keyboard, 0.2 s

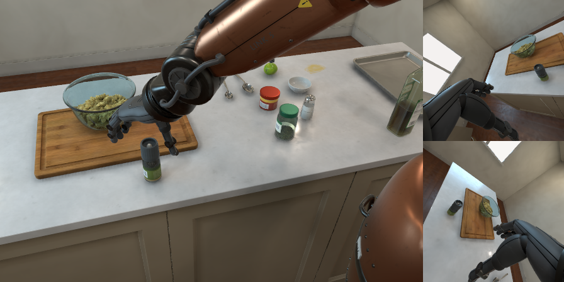R 100 422 793, 0 100 1, -91 -1 41, 81, tips 13 -10 103, 18 89 104, 3 90 105, -11 90 102. L -98 408 467, 1 100 9, 90 3 -44, 81, tips 13 10 103, 18 -89 104, 3 -89 105, -11 -90 102. Camera 765, 1 66 75, 100 -2 0

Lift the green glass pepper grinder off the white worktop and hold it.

R> a2 f4 s3 i1 q6 L> a2 f25 w18 i7 q4 l1
